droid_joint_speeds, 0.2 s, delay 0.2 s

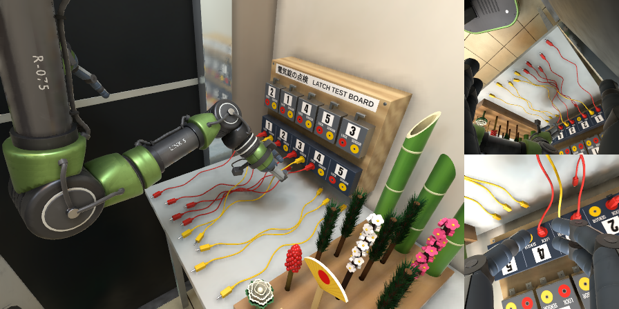R joints 46 -19 115 -43 -75 -41, 295 -568 931, 44 -61 -67, 90 35 27, 22, tips 0 -21 145, 12 19 147, -12 19 147. L joints -60 -2 140 -25 -94 -144, 309 -91 1113, 8 -21 -97, 96 -26 14, 126, tips 0 75 145, 12 -74 147, -12 -74 147. Torso joints 727. Base. Camera -282 -404 1370, 83 -4 -56, -5 -100 0

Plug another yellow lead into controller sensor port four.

[0.12, 0.32, -0.66, -0.09, 0.36, 0.13, 0.82, 0.000, 0.000, 0.000, 0.000, 0.000, 0.000, 0.000, 0.000, 0.000, 0.00, 0.00, 0.00, 0.00, 0.00, 0.00, 0.00, 0.000, 0.000, 0.000, 0.000, 0.000, 0.000, 0.000, 0.000, 0.000, 0.000, 0.000, 0.000, 0.00]
